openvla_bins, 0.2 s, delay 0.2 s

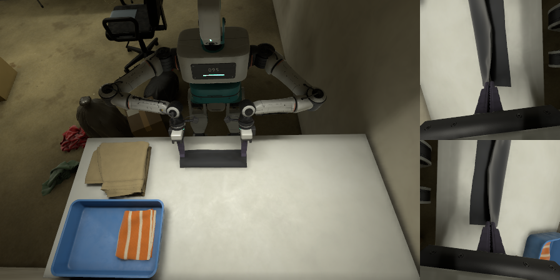R -140 72 1102, 5 79 61, -4 61 -79, 2. L 168 67 1085, 4 79 62, 3 -62 79, 2. Base. Camera 1869, -5 -48 -88

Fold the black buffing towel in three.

128 127 130 126 128 128 2 128 127 130 128 128 128 0 128 128 128
